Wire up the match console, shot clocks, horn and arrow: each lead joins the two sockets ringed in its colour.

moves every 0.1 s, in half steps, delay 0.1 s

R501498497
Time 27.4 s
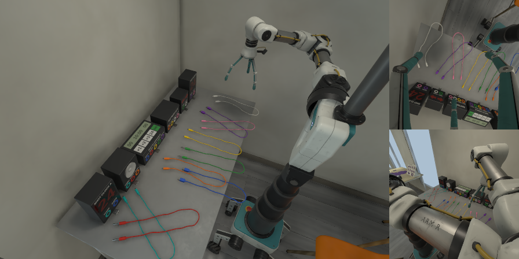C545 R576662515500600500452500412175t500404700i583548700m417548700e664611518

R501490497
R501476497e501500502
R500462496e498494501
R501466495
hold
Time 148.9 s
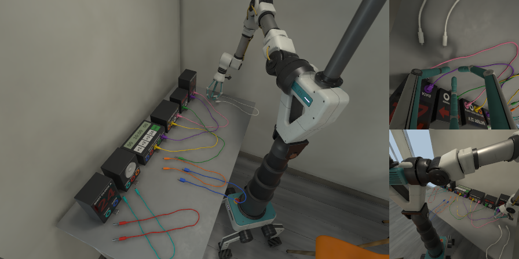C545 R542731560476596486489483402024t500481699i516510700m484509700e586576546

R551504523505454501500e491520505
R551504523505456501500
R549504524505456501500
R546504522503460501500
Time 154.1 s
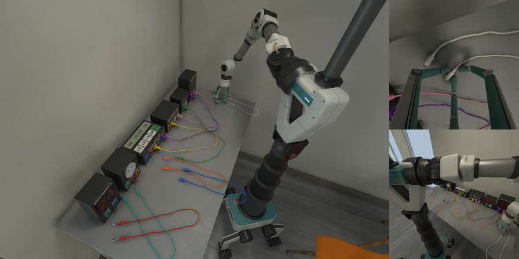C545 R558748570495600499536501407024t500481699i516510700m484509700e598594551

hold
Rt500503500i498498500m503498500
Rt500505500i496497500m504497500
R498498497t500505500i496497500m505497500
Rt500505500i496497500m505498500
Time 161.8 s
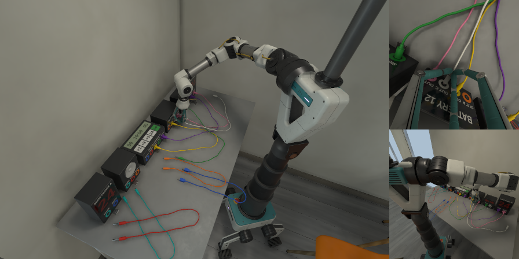C545 R487741505492600504469501405000t500489699i501502699m495502697e561628541

hold
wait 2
R498496501503500510500t500539480i454472465m543476471
R498494501508500516500t500540479i452471463m545475469
R498494501509500523500t500541479
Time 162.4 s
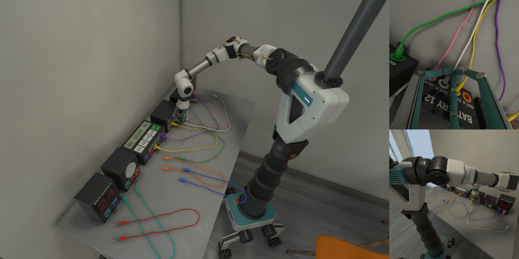C545 R487741505488599506469502405000t500489698i501502699m495502697e562627542

R497494499510500524500
R492494502i451471462
R485492506503500510500
R479492508
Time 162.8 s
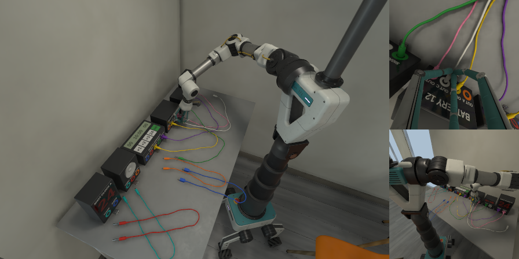C545 R486741505479597510469502405000t500489698i501502699m495502697e564625543

R477492509
hold
hold
hold
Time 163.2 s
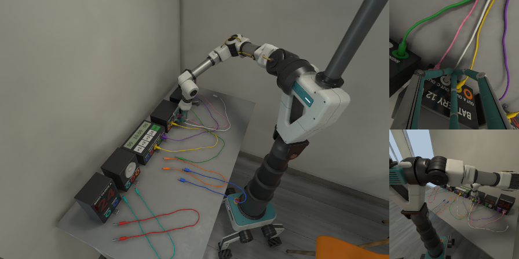C545 R485741505479597509469502405000t500489698i501502699m496502696e563625542

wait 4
R491494505t500534484i458474471m537479477
R497494502t500529487i464478477m532482483
R503496501t500525489i468480480m528485485
R508496498501500502500t500524490i470482482m526486487
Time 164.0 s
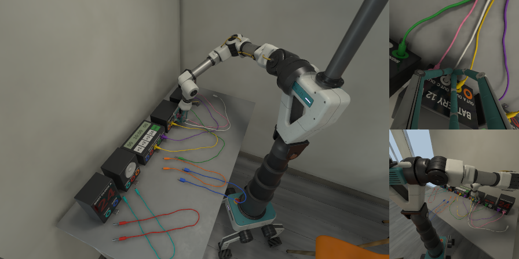C545 R485741505478597509469502405000t500489699i501502699m495502697e564625543

R508498498t500517493i480487488m518491492
Rt500504498i499498497m502500499
Rt500494500i513506500m491506502
R505496497t500492501i516508501m490507502
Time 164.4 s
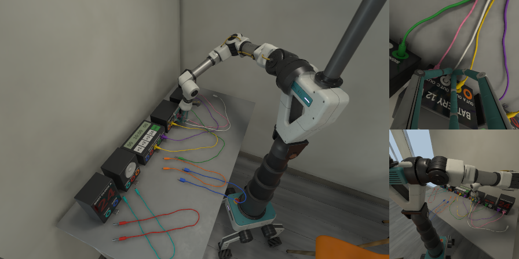C545 R486741505478597510468502405002t500489698i502503698m493504697e564624543

Rt500492502i517507502m492505502
Rt500498501i506503501m497502501
Ri500501500
Ri498499500
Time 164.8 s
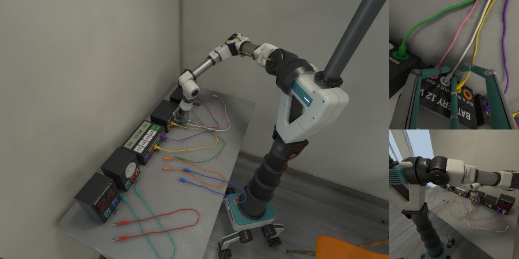C545 R486741505478597510469502405025t500481700i517510700m484509700e564624543

hold
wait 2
R506478494
R507460484500498500500
R502450457498492501500
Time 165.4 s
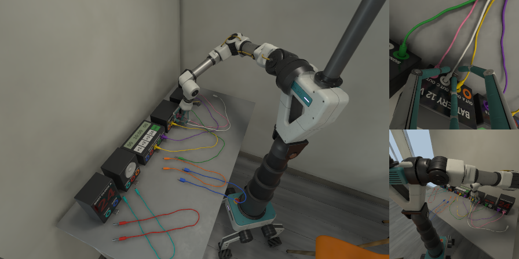C545 R486738504478597510469502405024t500481700i516509700m484509700e564622543

R493452425496484500500
R484458403493478500500
R478462392493476500500
R479474387493476500500
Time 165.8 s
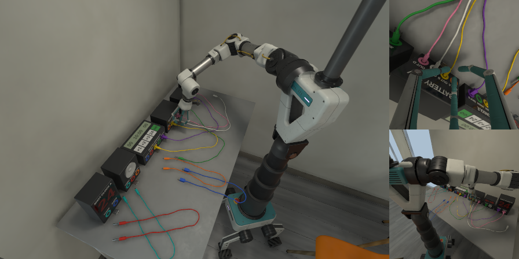C545 R484731489477597504480499402024t500481700i516509700m484509700e561626541

R477482383493476500500
R477494383493474500500e455554459
R475502384493474500500e452554454
R475508384493476500500
